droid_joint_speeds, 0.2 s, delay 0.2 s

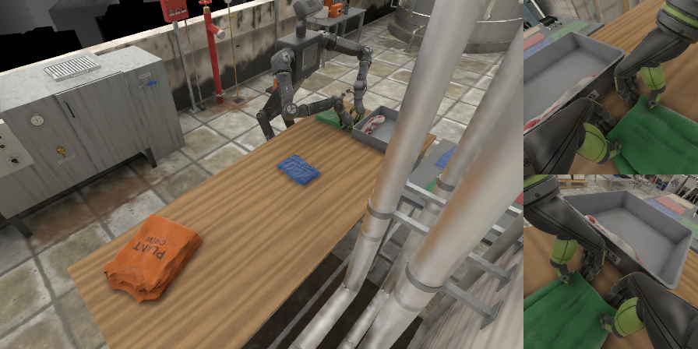R joints 40 30 -63 102 41 -68 50, 434 -33 22, -27 21 -94, 93 29 -21, 25, tips 16 28 124, 21 67 125, 4 68 125, -13 65 121, -28 68 110. L joints 72 37 -103 101 57 -43 60, 436 55 25, -30 -18 -94, -89 40 21, 24, tips 15 -28 123, 21 -66 125, 4 -68 125, -12 -66 121, -28 -68 110. Torso joints 462. Base. Camera 1132 -1570 1113, -50 53 -68, 74 67 -4

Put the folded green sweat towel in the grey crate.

[0.04, -0.03, 0.02, -0.06, 0.16, -0.08, -0.04, 1.00, 0.002, 0.026, -0.010, -0.003, -0.020, -0.007, 0.000, -0.019, -0.003, 0.000, -0.011, -0.001, 0.000, -0.009, 0.000, 0.03, -0.02, -0.01, -0.06, 0.25, -0.02, -0.14, 1.00, 0.009, -0.102, -0.041, -0.003, 0.059, -0.017, 0.000, 0.027, -0.009, 0.000, 0.019, 0.000, 0.000, 0.019, 0.000, 0.000, 0.000, 0.000, 0.00]
